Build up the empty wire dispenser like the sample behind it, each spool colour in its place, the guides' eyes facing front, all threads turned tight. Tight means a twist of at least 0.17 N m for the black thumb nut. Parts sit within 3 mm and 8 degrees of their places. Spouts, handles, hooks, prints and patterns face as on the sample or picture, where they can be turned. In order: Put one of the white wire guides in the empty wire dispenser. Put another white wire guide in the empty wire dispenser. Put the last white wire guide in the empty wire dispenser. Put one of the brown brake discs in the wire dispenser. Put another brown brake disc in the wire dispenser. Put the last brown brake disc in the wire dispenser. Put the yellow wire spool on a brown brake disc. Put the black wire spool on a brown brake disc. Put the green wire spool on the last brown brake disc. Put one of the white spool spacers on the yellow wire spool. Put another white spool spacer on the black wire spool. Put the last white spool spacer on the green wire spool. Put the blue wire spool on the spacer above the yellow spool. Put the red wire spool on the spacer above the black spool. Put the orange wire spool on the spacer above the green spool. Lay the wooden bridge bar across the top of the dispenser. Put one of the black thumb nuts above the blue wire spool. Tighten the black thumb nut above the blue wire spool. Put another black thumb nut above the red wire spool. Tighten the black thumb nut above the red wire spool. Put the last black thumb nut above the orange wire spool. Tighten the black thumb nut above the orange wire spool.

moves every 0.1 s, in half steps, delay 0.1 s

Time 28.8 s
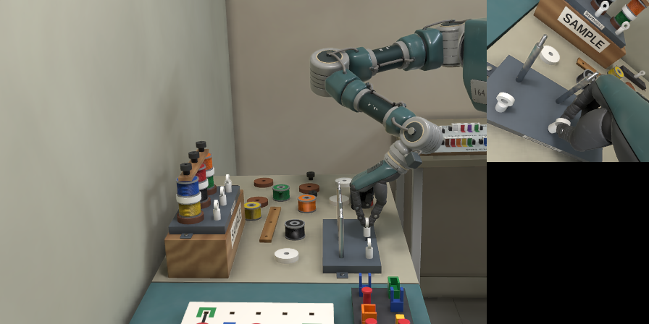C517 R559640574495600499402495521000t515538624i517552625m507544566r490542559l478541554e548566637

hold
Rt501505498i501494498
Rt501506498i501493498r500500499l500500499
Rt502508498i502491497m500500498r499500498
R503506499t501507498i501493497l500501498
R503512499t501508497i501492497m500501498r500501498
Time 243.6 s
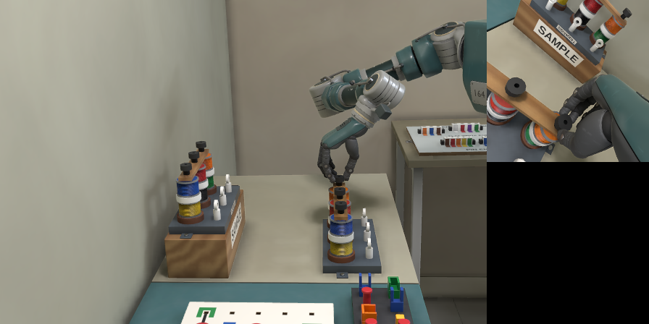C517 R547621597500600500400500504014t512531623i521562625m504560626r487555622l472557609e554589675

R503498499500514500500e489478489
R503498499501524498500e479452483
R503500499501532498500t514526490e473432475
R503498499500528500500e479440477
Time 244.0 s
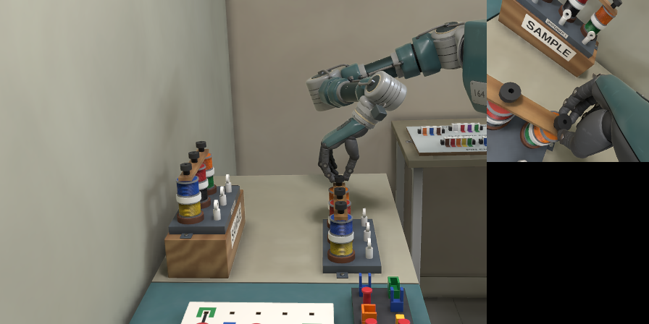C517 R547621597500600500402500519013t511532623i522562625m504559626r487555622l472557609e551584672

R503498499500520500500e488460482
R503500499500496500500t516526490i498485495m500493497e502506505
Re508524514
hold
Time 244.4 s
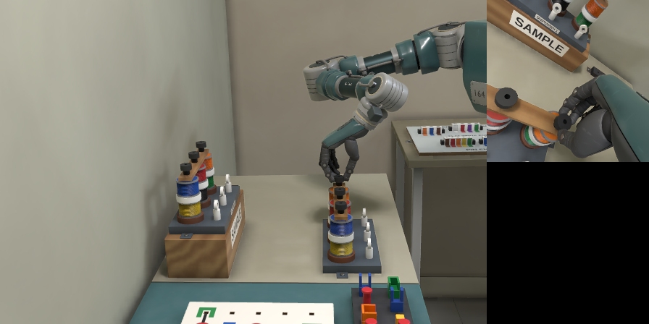C517 R548621597500600500403500524013t512532623i522562626m503558625r487555622l472557609e549576669

Ri498483494m501495498
hold
Rt511518494i498488496m501497499
R501498498t503505499i499497499m500499499e498490499
R501496496t500499500i500501500m499500500r500501500l500501500e496486500
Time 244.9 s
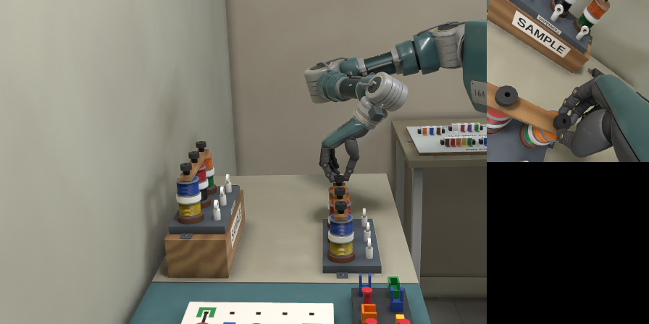C517 R548621597500600500403500524013t513532624i523563626m504557625r487555622l472557609e549578670

Rt500499500i500502500m499501500r500502500l500502500e497490501
Rt501499500i500502500m500502500r500503500l500503500
R503498497t502499500i500503500m500503500r500503500l500503500
Rt502495500i500506500m500508500r500508500l500507500
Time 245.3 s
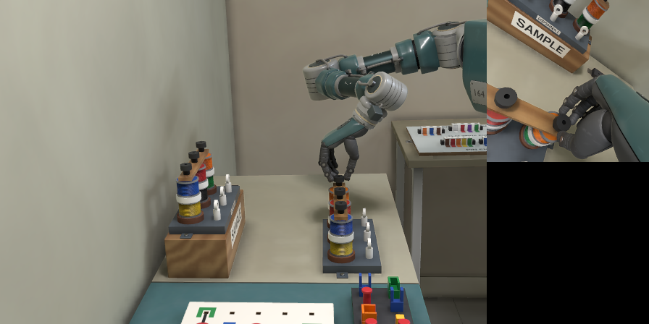C517 R547621597500600500403500524017t511529624i523565626m503558625r487557622l472559609e549576670

Rt503489500i499510500m500516500r500514500l499515500
R503494499t503483500i499514500m501519500r500518500l500515501e496480500
R504482500t502483500i499516500m501519500r500520500l500520500e492466503
R503468503500498500500t501484500i499517499m501516500r501515501l501517499e492448503
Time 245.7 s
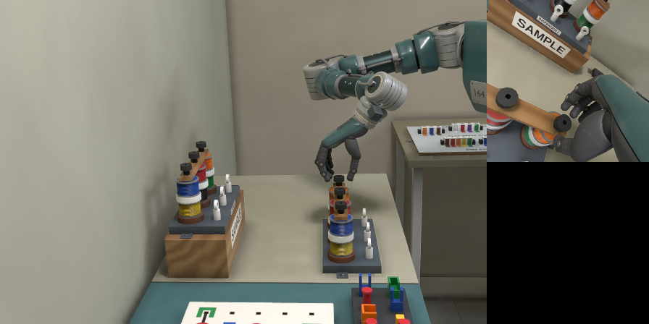C517 R547620597500600500403500524040t514519624i522575626m503573625r487571622l471573610e548575670

R498458516500490500500t500486500i499515499m500515500r500518500l501515497e496432526
R489456534502484501500i500509500e503426559
R484460552500476500500l501505498e517434588
R482468564500468500500l500502500e532460609
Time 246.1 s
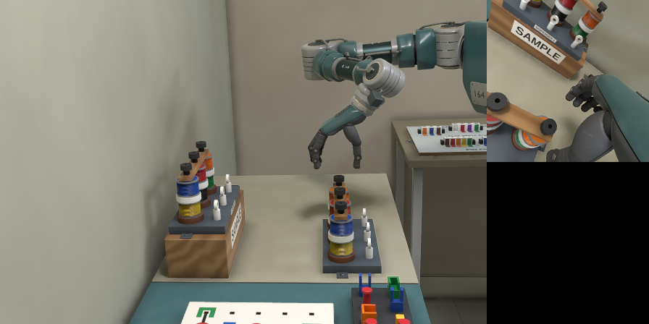C517 R546612600500600500402500518077t515501624i521594625m504593625r487592622l472592608e548562675

R479472569500464500500e549478618
R478474569502464501500e557496619
R476476566502466501500l500502499
R478480562500468500500
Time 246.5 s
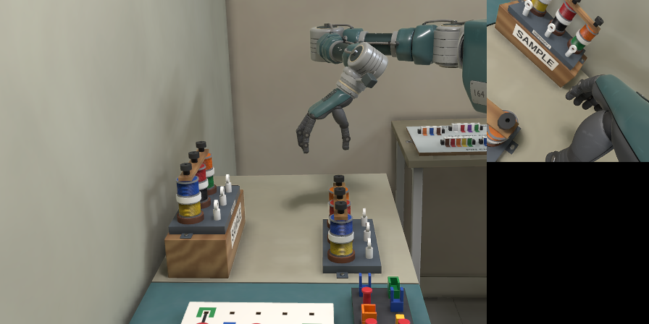C517 R541606615500600500400500493080t515499624i521595626m504594625r487595622l472594607e557556699

R483482554500472500500
R488488542500478500500
R492496525500486500500l500499501
R497504514500492500500
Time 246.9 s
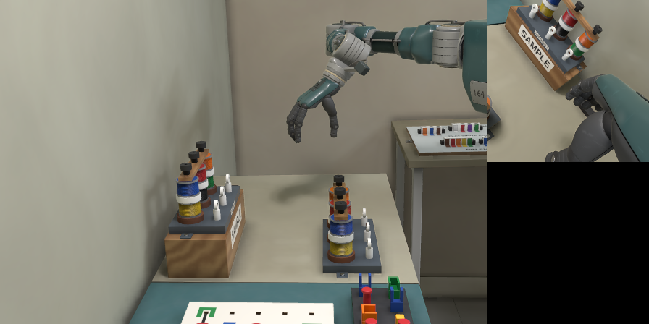C517 R537603627500600500404500473080t515499624i521595626m504594625r487595622l472596606e570556716

Rl500499500
R502500501l500501500
hold
Rl500501500
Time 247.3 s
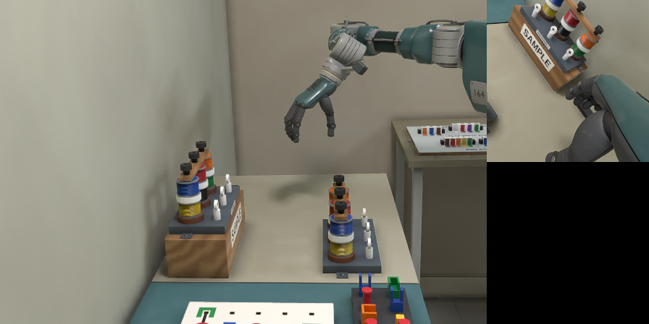C517 R536603628500600500405500469080t515499624i521595626m504594625r487595622l472595607e572556719

hold
hold
hold
hold
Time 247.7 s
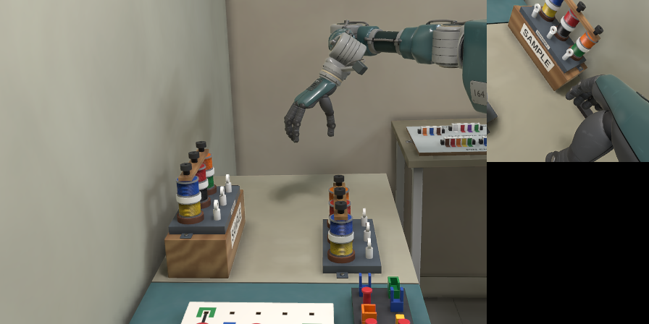C517 R536603628500600500405500469080t515499624i521595626m504594625r487595622l472596607e572556719

hold
hold
hold
hold
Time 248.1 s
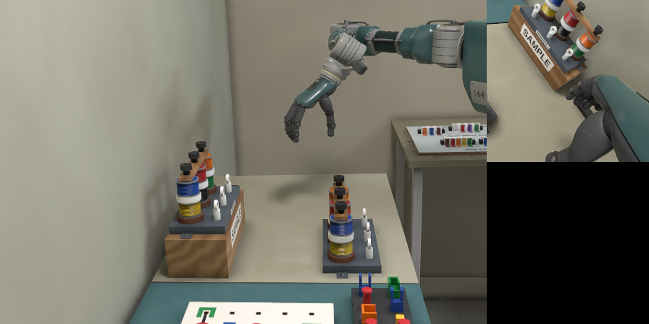C517 R536603628500600500405500469080t515499624i521595626m504594625r487595622l472596607e572556719

done
